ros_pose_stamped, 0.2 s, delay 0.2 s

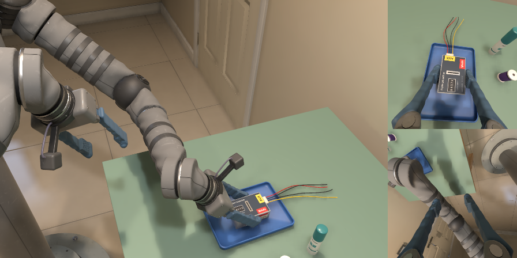R 421 54 273, 9 43 -90, -82 -48 -32, 61. L 701 195 35, 49 46 -74, 68 -73 0, 59. Camera 793 -335 807, -30 66 -69, 91 42 1
right_pose: {position: {x: 0.4214, y: 0.0544, z: 0.2726}, orientation: {x: -0.857, y: 0.462, z: 0.064, w: 0.219}}
right_gripper: {position: 0.0606}
left_pose: {position: {x: 0.7014, y: 0.1954, z: 0.0348}, orientation: {x: -0.866, y: -0.342, z: -0.337, w: 0.135}}
left_gripper: {position: 0.0592}

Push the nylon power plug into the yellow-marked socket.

left_pose: {position: {x: 0.7015, y: 0.1958, z: 0.0264}, orientation: {x: -0.866, y: -0.342, z: -0.338, w: 0.135}}
left_gripper: {position: 0.0492}
